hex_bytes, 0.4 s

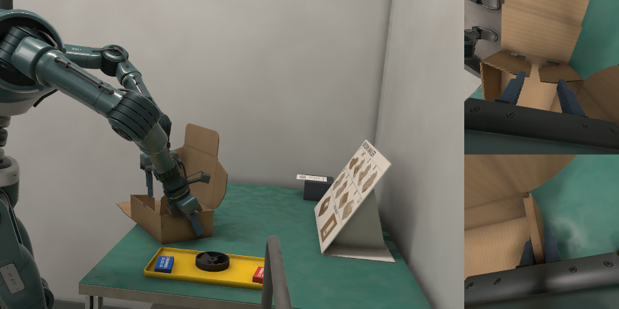R -71 464 1275, 41 88 26, 53 1 -85, 11. L -200 404 1446, 6 100 3, 85 -7 53, 56. Base. Camera 1251, 1 19 98, 100 -6 0

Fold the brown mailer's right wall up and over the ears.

82E7FC7BB8007F47FEF338C67C068D77B717A0A9F6800800800
